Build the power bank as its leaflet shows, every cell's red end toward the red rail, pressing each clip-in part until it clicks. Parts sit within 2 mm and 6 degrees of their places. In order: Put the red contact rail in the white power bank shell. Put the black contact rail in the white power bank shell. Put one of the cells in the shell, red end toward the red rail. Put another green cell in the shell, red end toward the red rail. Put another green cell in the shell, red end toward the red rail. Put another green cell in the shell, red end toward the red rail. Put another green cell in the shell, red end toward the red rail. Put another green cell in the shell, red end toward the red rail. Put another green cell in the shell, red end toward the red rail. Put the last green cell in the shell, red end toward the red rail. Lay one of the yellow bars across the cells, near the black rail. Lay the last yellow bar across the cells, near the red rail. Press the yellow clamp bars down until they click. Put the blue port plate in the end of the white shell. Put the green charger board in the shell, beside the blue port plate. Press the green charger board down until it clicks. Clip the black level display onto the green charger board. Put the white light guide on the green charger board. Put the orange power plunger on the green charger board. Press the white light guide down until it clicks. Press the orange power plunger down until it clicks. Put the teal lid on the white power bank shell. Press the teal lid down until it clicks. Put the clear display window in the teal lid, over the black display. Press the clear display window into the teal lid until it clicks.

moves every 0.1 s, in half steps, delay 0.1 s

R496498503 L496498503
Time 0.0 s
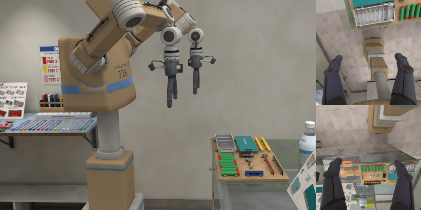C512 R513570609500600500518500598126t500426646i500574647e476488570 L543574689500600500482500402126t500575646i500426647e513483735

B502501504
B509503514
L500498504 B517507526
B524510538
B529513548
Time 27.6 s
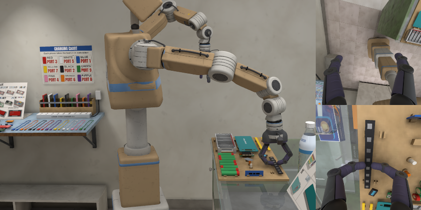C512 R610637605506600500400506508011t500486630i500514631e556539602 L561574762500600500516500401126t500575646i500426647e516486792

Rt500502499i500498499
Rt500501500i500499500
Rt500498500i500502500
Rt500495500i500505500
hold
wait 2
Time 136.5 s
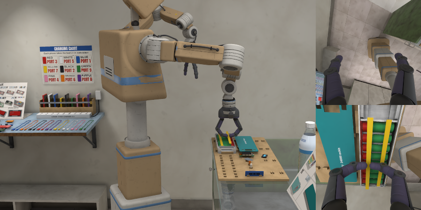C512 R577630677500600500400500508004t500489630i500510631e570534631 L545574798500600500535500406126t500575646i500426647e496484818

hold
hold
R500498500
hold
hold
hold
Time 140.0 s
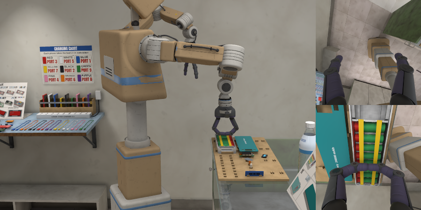C512 R573628677500600500400500508000t500493625i500505625e570534630 L545574798500600500535500406126t500575646i500426647e496484818

R508488428500522500500t500494504
R510494405500534500500
R512498393499546502500e462490417
R512498388499554502500
R512496393498558499500
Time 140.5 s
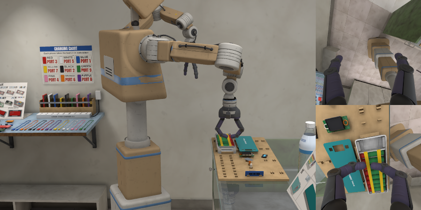C512 R575626657500600500406500533009t500487630i500513630e563531611 L545574797500600500535500406126t500575646i500426647e496484819

R512496393498562499500
R512496393498564499500
R511496394498564499500
R513498391498566499500
R513498391500566500500
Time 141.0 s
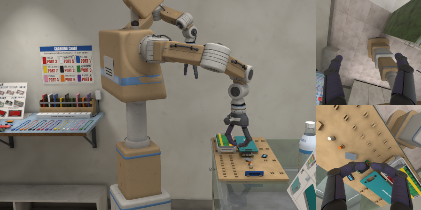C512 R579626628500600500438500579009t500487630i500513630e548530593 L545574797500600500535500406126t500575646i500426647e496484819

R513496391500562500500
R513496395498556499500
R513498395498552499500
R511500399498546499500
R508506415498532499500
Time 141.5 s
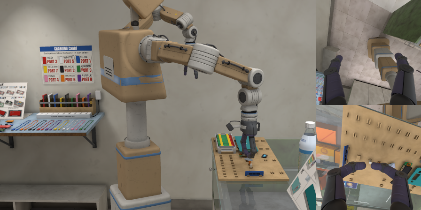C512 R583626598499600501490499599009t500487630i500513630e537530586 L545574797500600500535500406126t500575646i500426647e496484819

R505510436498522499500
R503506466
R500500491496502498500
hold
hold
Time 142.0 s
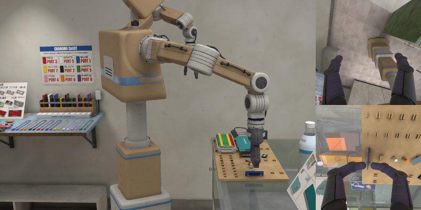C512 R584628584499600500508500600009t500487630i500513630e538531586 L545574797500600500535500406126t500575646i500426647e496484819

hold
hold
R496496503
R496496505
hold
hold
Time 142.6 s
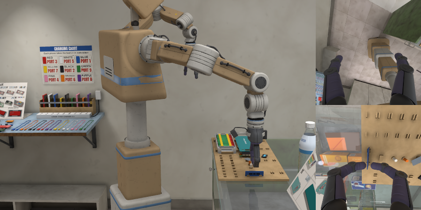C512 R584628584500600499508501600009t500487630i500513630e537531585 L545574797500600500535500406126t500575646i500426647e496484819

hold
R498508499
R498520499
R496524498e517504511
R496522498
